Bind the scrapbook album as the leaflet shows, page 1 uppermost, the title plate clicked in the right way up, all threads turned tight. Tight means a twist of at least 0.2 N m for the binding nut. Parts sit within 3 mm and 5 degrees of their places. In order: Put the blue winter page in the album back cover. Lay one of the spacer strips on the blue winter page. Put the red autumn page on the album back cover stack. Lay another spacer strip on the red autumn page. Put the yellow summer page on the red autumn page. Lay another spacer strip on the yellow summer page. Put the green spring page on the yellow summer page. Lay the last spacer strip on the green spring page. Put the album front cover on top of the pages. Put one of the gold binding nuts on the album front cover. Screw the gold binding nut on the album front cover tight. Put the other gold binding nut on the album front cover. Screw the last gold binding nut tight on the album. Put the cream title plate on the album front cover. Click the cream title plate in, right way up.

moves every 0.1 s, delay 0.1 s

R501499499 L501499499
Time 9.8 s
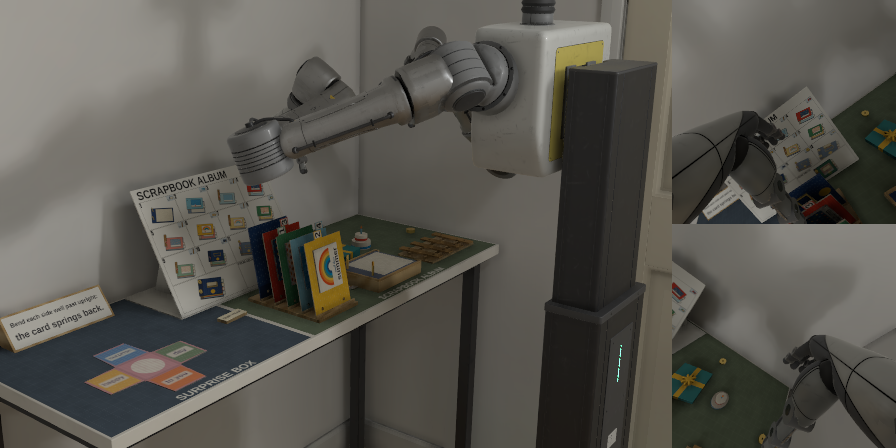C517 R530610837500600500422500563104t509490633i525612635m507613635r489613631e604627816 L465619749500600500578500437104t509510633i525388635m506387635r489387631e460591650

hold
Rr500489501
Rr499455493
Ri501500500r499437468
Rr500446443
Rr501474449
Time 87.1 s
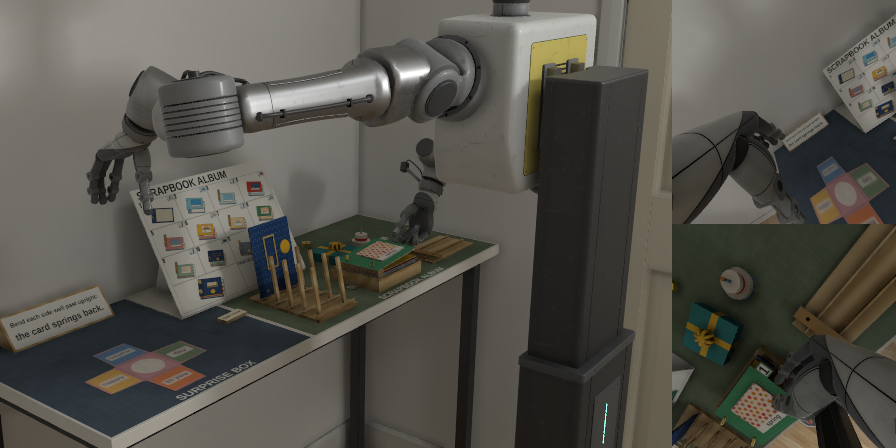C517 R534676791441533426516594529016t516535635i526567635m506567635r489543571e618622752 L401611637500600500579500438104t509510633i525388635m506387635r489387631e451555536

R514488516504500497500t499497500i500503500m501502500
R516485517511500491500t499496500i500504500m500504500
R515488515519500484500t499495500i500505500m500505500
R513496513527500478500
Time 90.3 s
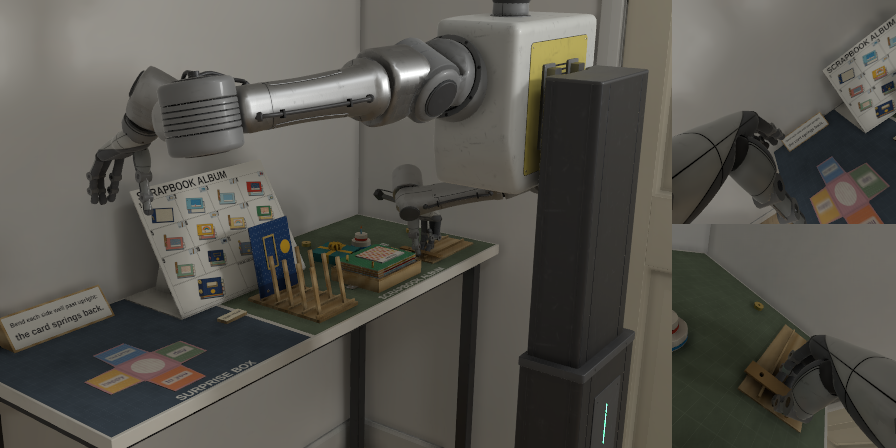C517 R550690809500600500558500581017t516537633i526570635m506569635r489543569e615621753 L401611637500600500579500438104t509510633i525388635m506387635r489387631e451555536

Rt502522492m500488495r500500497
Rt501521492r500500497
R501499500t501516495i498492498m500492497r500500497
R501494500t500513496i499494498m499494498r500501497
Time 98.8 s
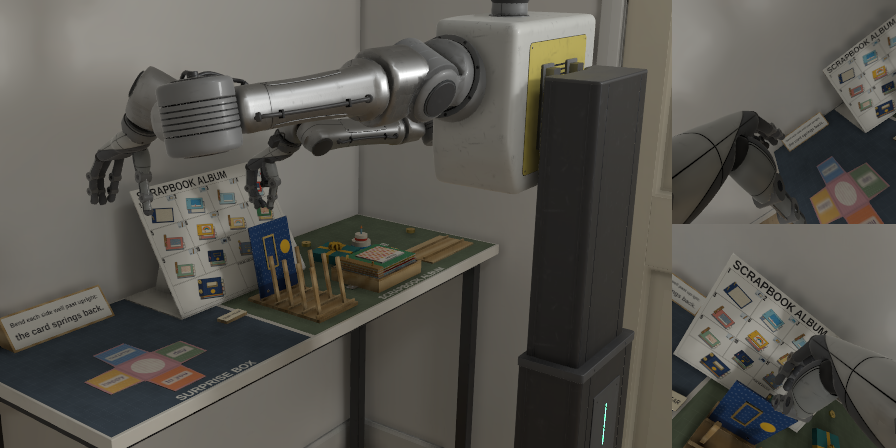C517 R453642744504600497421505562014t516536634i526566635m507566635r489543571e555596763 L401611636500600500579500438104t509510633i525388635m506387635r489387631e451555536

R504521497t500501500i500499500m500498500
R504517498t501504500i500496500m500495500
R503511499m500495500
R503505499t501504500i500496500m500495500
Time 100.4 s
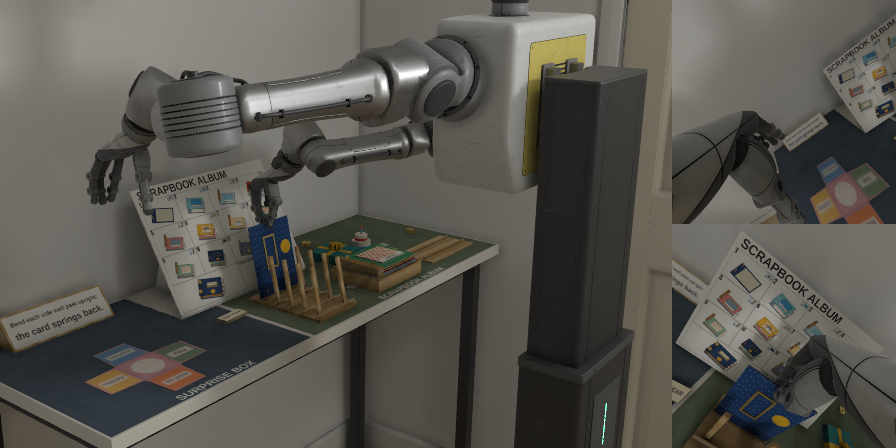C517 R455652742504600497421505561000t518544633i524557635m507557635r489543566e557602760 L401611637500600500579500438104t509510633i525388635m506387635r489387631e451554536

R501496501t505541476i494481490r500501497
R500492501499500499500t505541476r500501497
R499485502t505541476r500501498
R500477507499500499500t505541476
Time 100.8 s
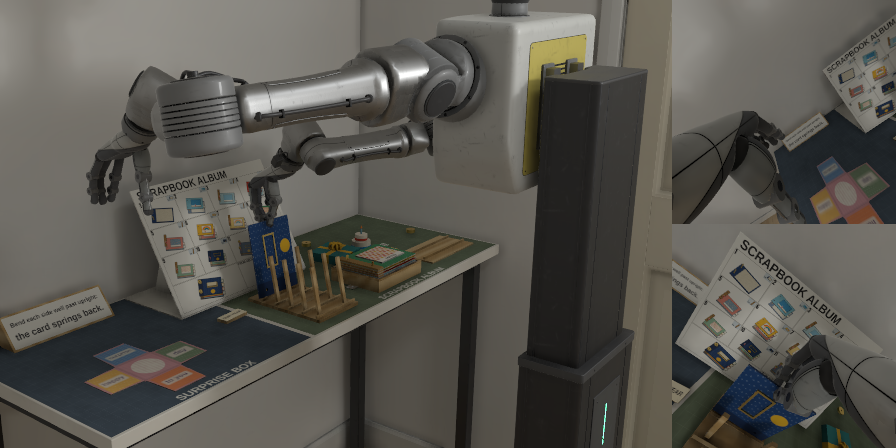C517 R455651743505600496421506561000t518544633i527556634m507556635r489544562e557601760 L401611637500600500579500438104t509510633i525388635m506387635r489387631e451554536

R503469513499500499500t505541476r500502499e497480512
R510465522499500499500t505541476m498479487
R518466532499500499500t505541476
R526472541t505541476
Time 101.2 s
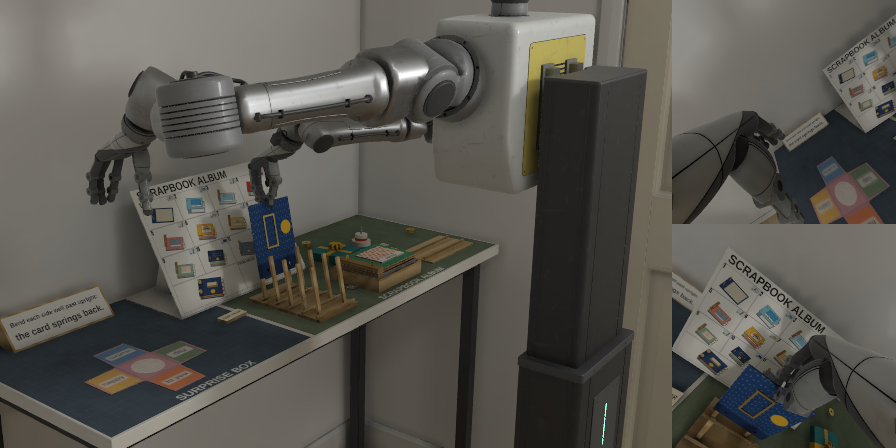C517 R455639748506600495421508561000t517544633i527556634m507556635r489546561e557594766 L401611636500600500579500438104t509510633i525388635m506387635r489387631e451554536

R532479546t505541476
R536486546498502500500t505541476
R537492543495505499500t505541476e537487517
R537502535490510498500t505541476e535492512
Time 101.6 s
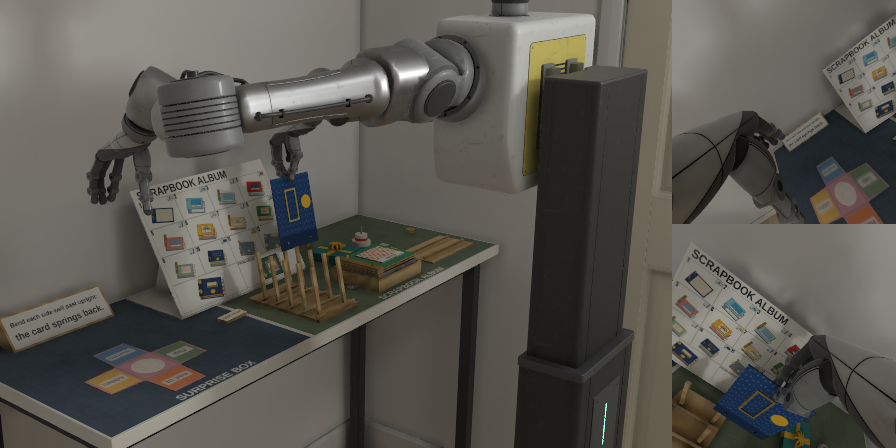C517 R468630767506600494422509562000t518544633i527556634m507556635r489547561e572588775 L401611637500600500579500438104t509510633i525388635m506387635r489387631e451554536

R538511525483516498500t505541476e532501506
R540519518478522498500t505541476e532508502
R541523515475525497500t505541476
R541525513474525497500t505541476
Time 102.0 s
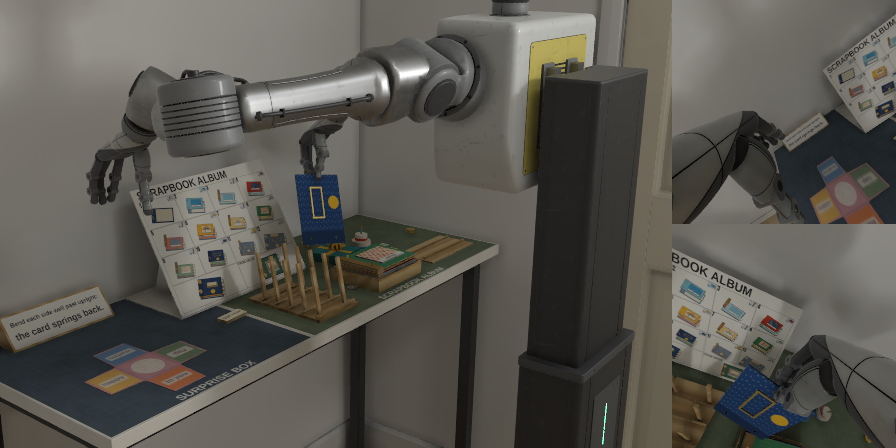C517 R486635778504594465441530575000t518544633i527556634m507556635r489547561e591588778 L401611637500600500579500438104t509510633i525388635m506387635r489387631e451554536

R541525512474525497500t505541476
R542526511474525497500t505541476
R542526511474526496500t505541476
R543526510474526496500t505541476
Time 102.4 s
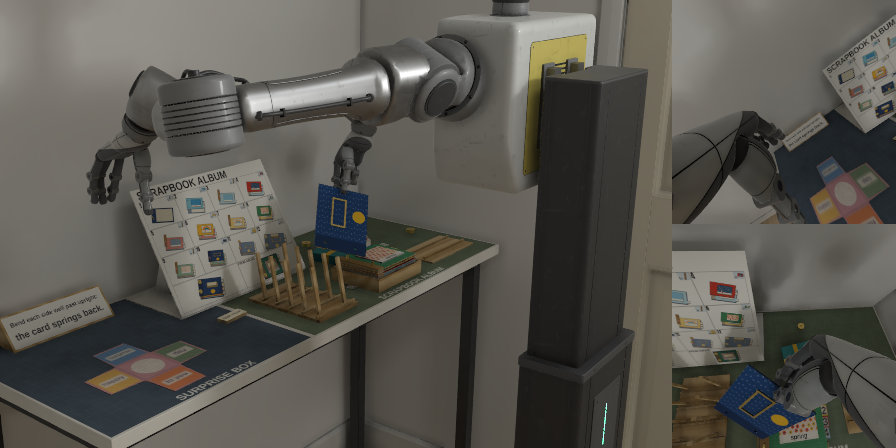C517 R501644781490576436468558575000t518544633i527556634m507556635r489547561e603592777 L401611637500600500579500438104t509510633i525388635m506387635r489387631e451554536

R542526509474525497500t505541476
R543527509474525497500t505541476
R543527509474525497500t505541476
R539525507476523497500t505541476
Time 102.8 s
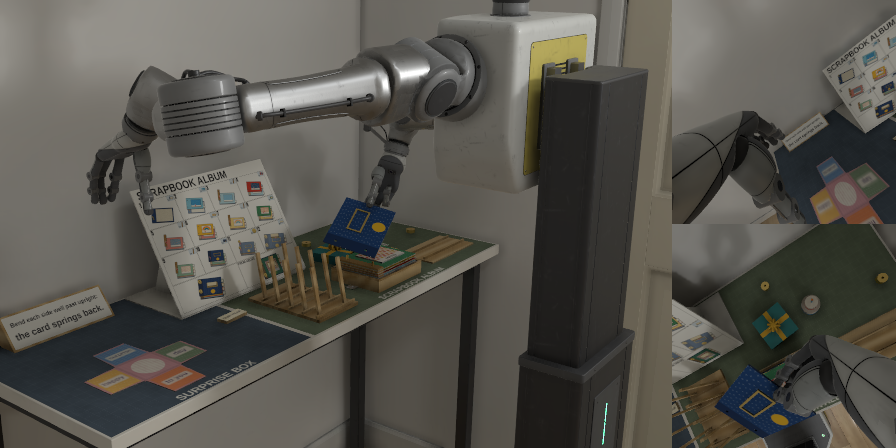C517 R520656785461544419500588548000t517544633i527556634m507556635r489547561e621598771 L401611637500600500579500438104t509510633i525388635m506387635r489387631e451554536

R534524505479520498500t505541476i494480490
R525522503485515498500t505541476
R514518501492508499500t505541476
R505513500t505541476i496478489
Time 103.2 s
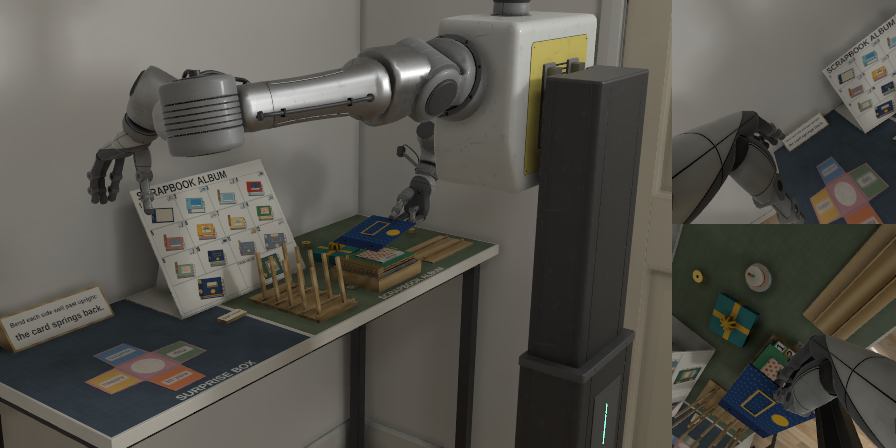C517 R531665788441525423512597522000t518544633i525557635m507555635r489547561e626601767 L402611637500600500579500438104t509510633i525388635m506387635r489387631e451555536

R501509499t505540476m498481488
R500505499500500499500t505540476
R501502499t504541476
Rt504541476
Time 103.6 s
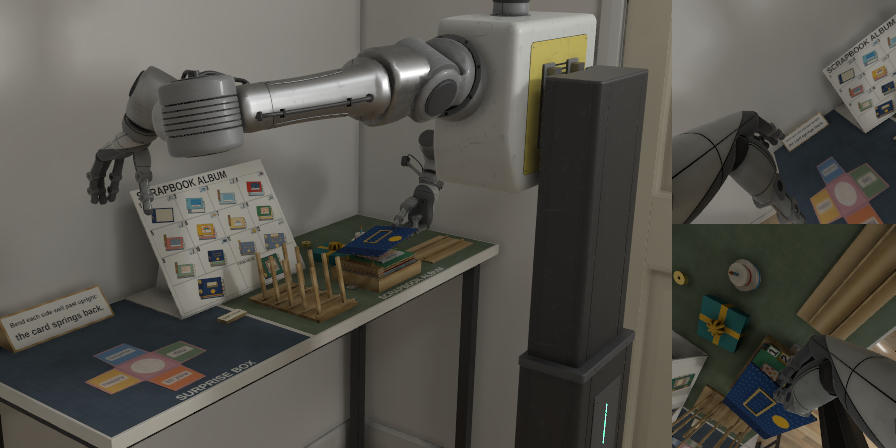C517 R532669788440523424513597519000t518544633i524557635m506555634r489547561e625603766 L401611637500600500579500438104t509510633i525388635m506387635r489387631e451555536

R501499499t504540476
Rt504540476
Rt504540476
Rt504540476
R500499499500500501500t504540476
Rt504540476
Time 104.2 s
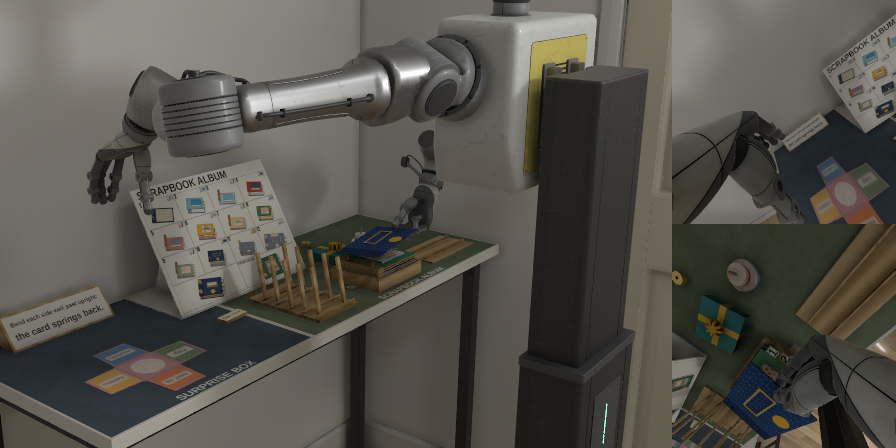C517 R532669788440523424513597519000t518544633i524557635m506555634r489547561e625603766 L401611637500600500579500438104t509510633i525388635m506387635r489387631e451555536

Rt503540476
Rt503540476
Rt503540476
Rt503540476
R500502500503500504500t503540476
R500505501505499508500t503540476
R501507500504499509500t503540476
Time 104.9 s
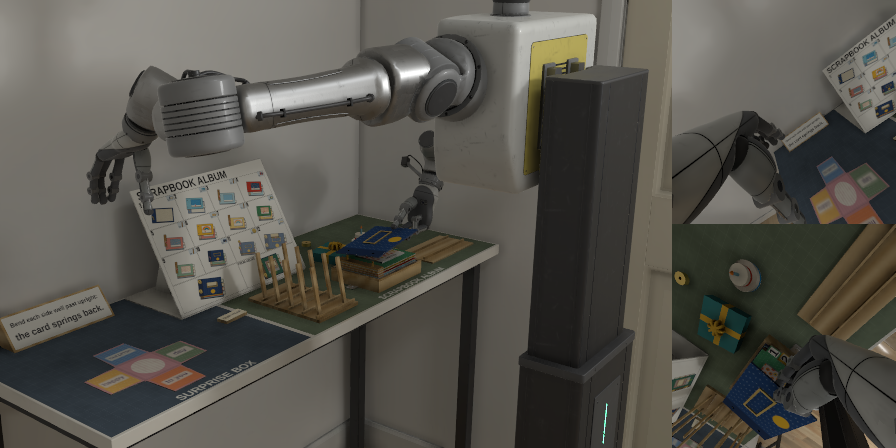C517 R531670788439523424510597521000t518544633i524557635m506555634r489547561e626604766 L401611637500600500579500438104t509510633i525388635m506387635r489387631e451555536

R501508500503499506500t502540476m498482489
R500509500502500503500t502540476
R500509499t502540476
R501506499t502540476
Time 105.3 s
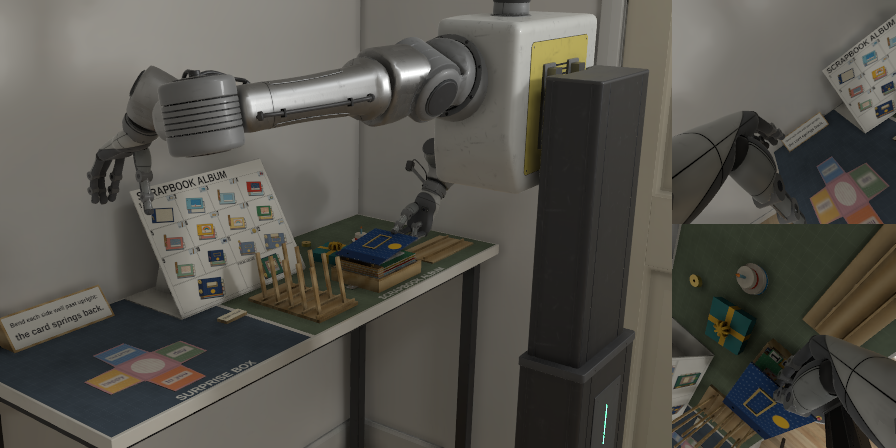C517 R531674788438521424501597526000t518544633i524557635m507555634r489547561e626607763 L402611637500600500579500438104t509510633i525388635m506387635r489387631e451555536

Rt502540476
Rt502540476
Rt502540476
Rt500532484i498483492m498486492
R500497499501500500500t500511496i500494498m499495498
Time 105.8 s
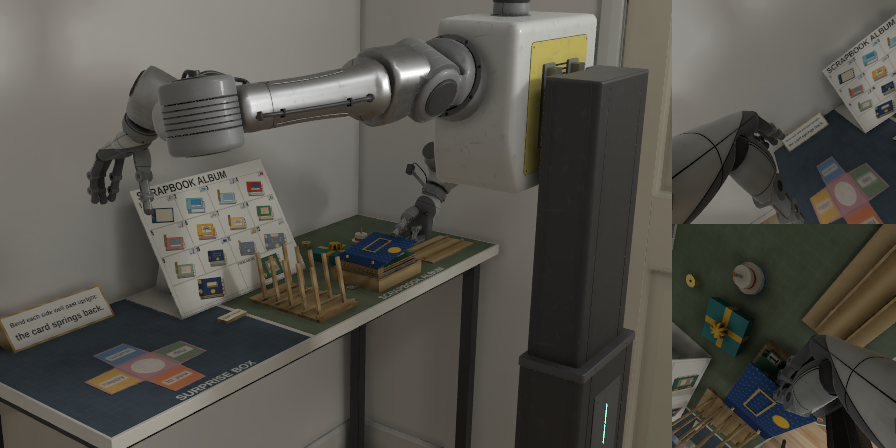C517 R531675788438521424501597526000t518544633i524557635m507555634r489547561e626608763 L402611637500600500579500438104t509510633i525388635m506387635r489387631e451555536

R500496498502500499500t500499500i499500500m501500500
Ri497502500m500500499
Rm500500499
Rt500501500i499502500m500501500
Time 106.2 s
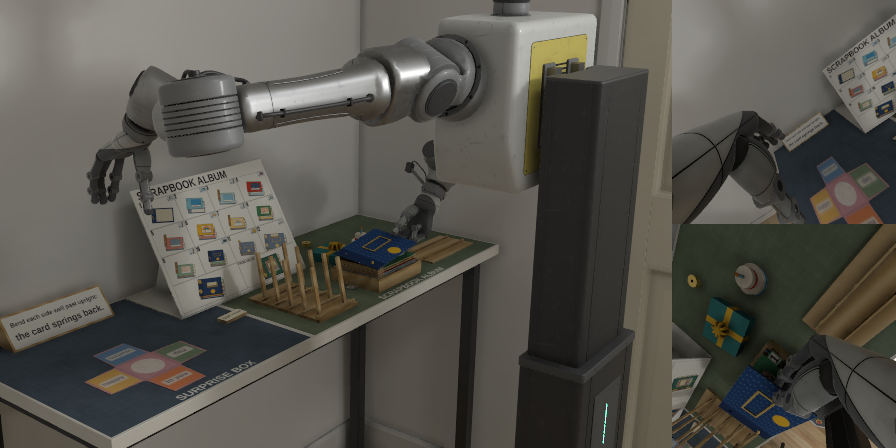C517 R531675788438523425502596528001t517541634i525559635m507557635r489547561e627607763 L402611637500600500579500438104t509510633i525388635m506387635r489387631e451555536

Rt500498499i499503500m500502500
Rt499494500i499507500m500509500r500499503
Rt499493500i501506500m500510500r500499506
Rt499496501m499506500r500499506
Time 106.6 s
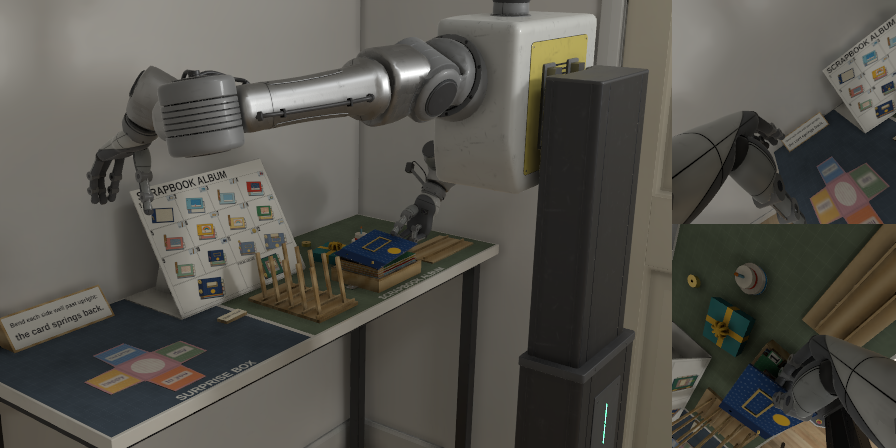C517 R531675788438523425502596528012t516536634i524565635m507564635r489546563e627607763 L401611637500600500579500438104t509510633i525388635m506387635r489387631e451555536

Rr500499506
Ri501500500r500498505
Rm500502501
R501499500r500499502
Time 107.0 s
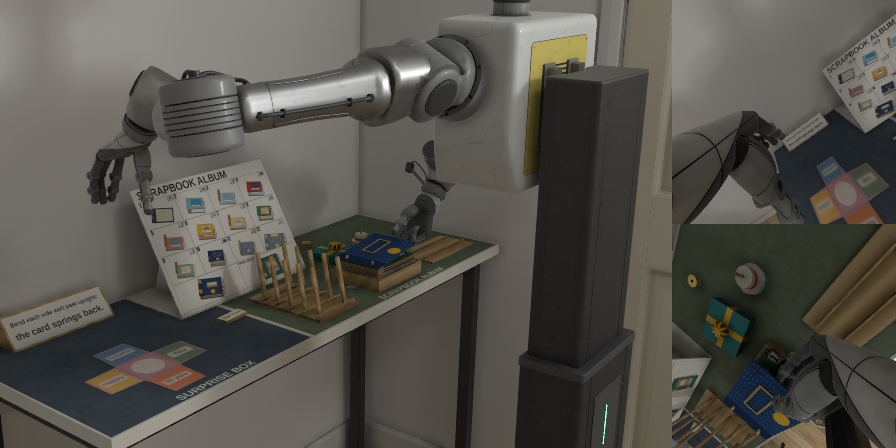C517 R531675788438523425502596528015t516535634i525566635m506565634r489544570e627607763 L402611637500600500579500438104t509510633i525388635m506387635r489387631e451555536

R502499501
R504500504m500502501
R507500507t500499500i500501500m500503501
R510496511t499496500i500504500m500506501
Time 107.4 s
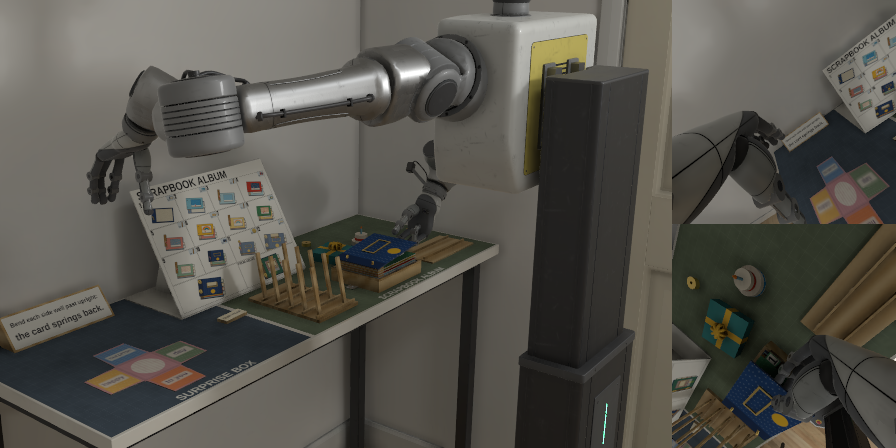C517 R533675790438523425502596528016t516535634i526566635m507567636r489543571e626607763 L401611637500600500579500438104t509510633i525388635m506387635r489387631e451555536

R513489515501499499500i500504500
R511479514507493497500m500502499
R507470510516486494500t499495500i500505500m500503499
R500466503524479490500t499493500i500507500m500506499
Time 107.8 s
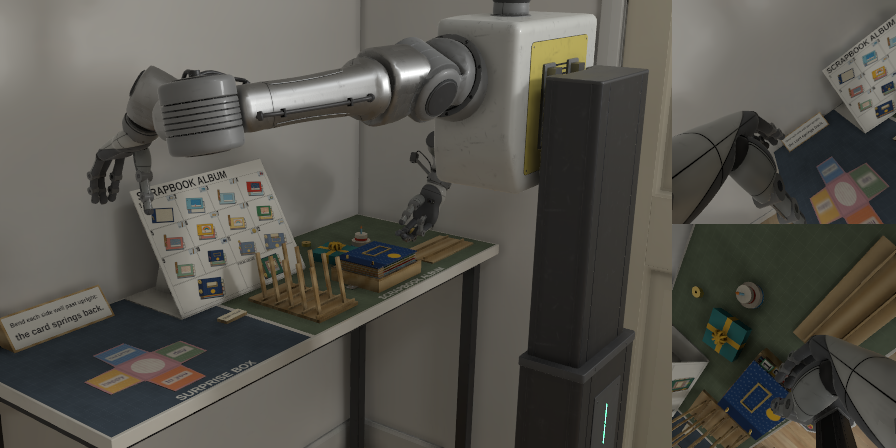C517 R537667796447534422503592539025t515531634i526571635m507571635r489543571e628600767 L402611637500600500579500438104t509510633i525388635m506387635r489387631e451555536

R494467497531473487500t499493500i500507500m500506500
R490470492535469486500
R490473490537468488500
R491480489537468493500
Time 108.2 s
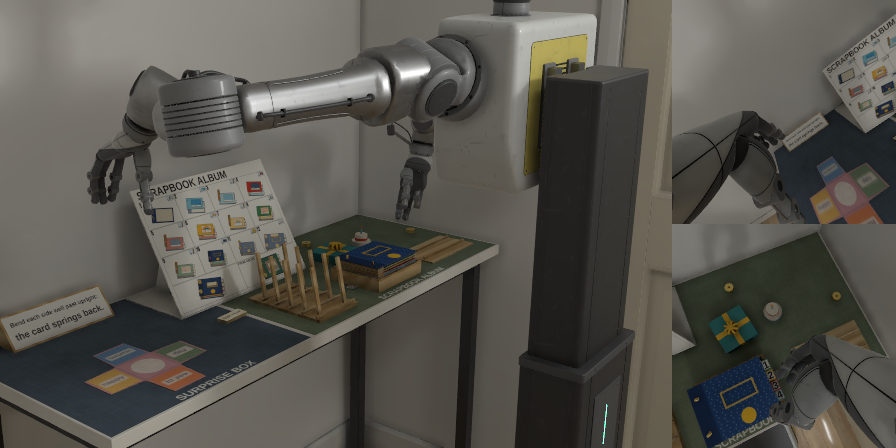C517 R536657794490578438493562578037t514524634i526578635m507577635r489543571e627588774 L401611637500600500579500438104t509510633i525388635m506387635r489387631e451555536

R492488487537469499500
R493494486534467505500
R495498486529464509500e520500493
R495501488520460510500e522492495
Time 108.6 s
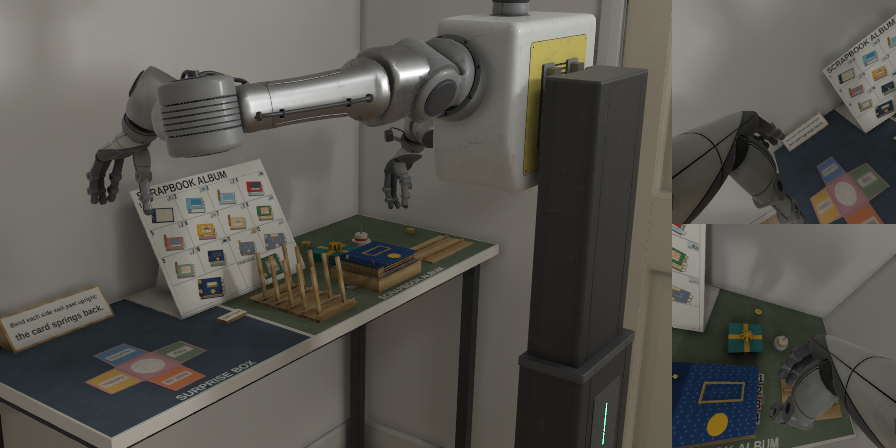C517 R533654791506598479455521587038t514524634i526578635m507577635r489543571e630587774 L401611637500600500579500438104t509510633i525388635m506387635r489387631e451554536

R495502489512456508500
R496502492506461506500
R498502495503470504500
R499501498501482503500
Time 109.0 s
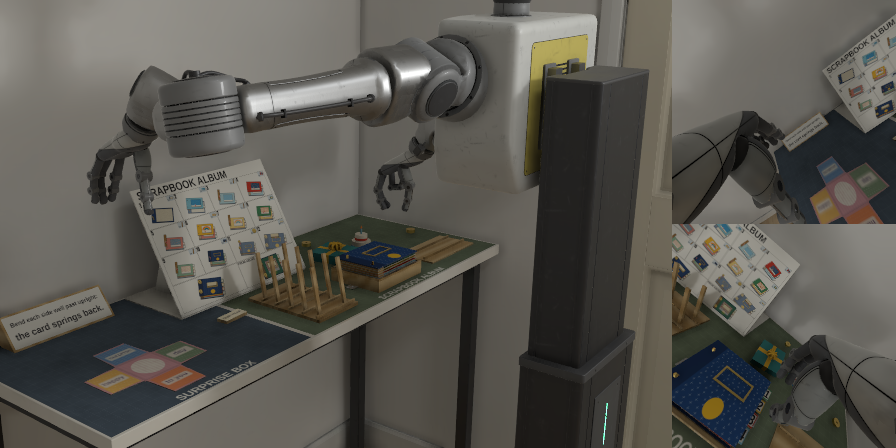C517 R530654788501600500411501545038t514524634i526578635m507577635r489543571e638580773 L402611637500600500579500438104t509510633i525388635m506387635r489387631e451555536

R501500499500493502500
hold
hold
hold
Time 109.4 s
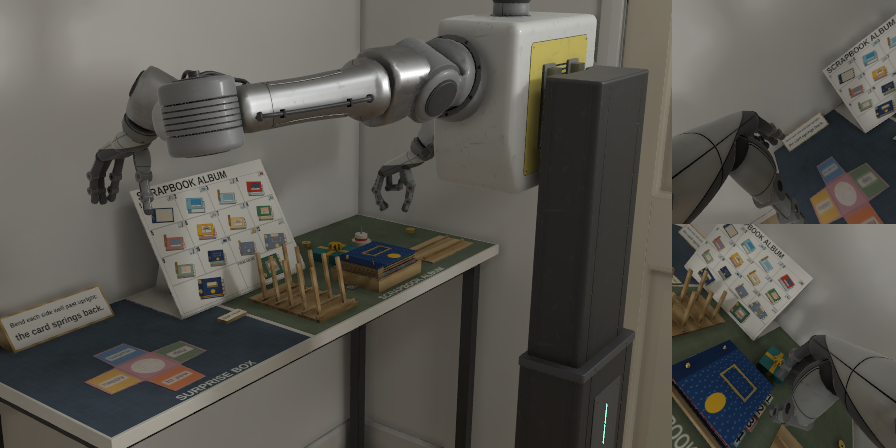C517 R530654788500600500408500539038t514524634i526578635m507577635r489543571e639578773 L402611637500600500579500438104t509510633i525388635m506387635r489387631e451555536

hold
hold
R501500500
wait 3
B504500500
B515500501
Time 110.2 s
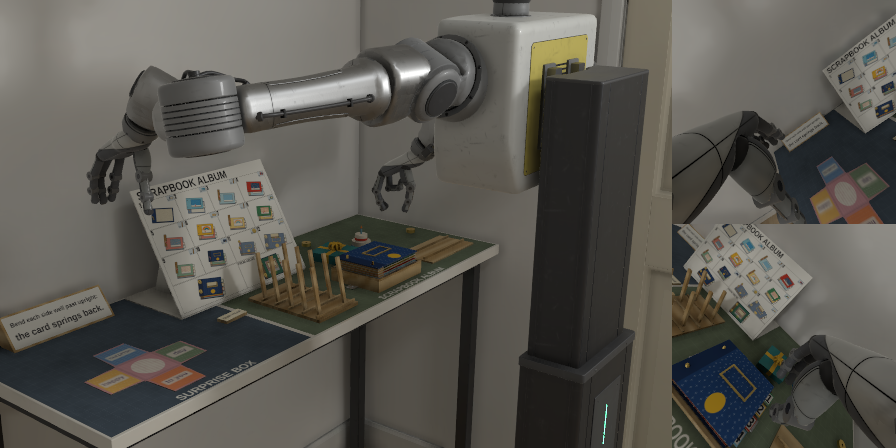C517 R530654788500600500408500539038t514524634i526578635m507577635r489543571e638579774 L401611637500600500579500438104t509510633i525388635m506387635r489387631e451555537

B528500501
B538500501
B540500501
B535500501
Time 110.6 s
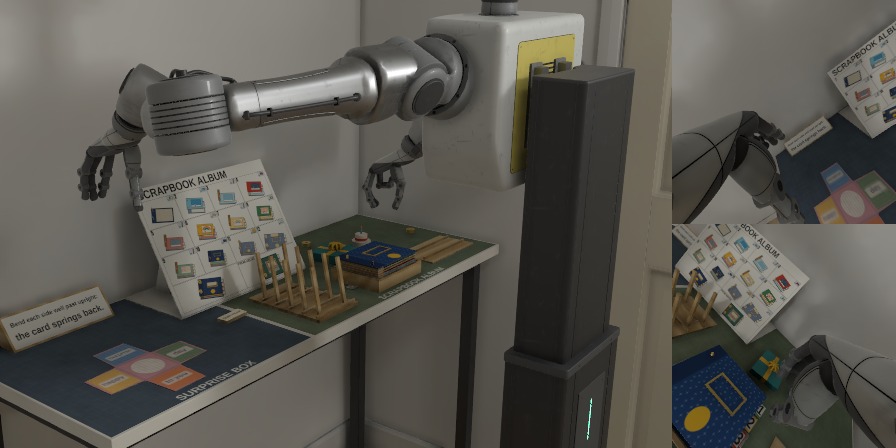C517 R522654794499600500408499539038t514524634i526578635m507577635r489543571e630579780 L394611642500600500579500438104t509510633i525388635m506387635r489387631e443555543

B524500500
hold
hold
hold
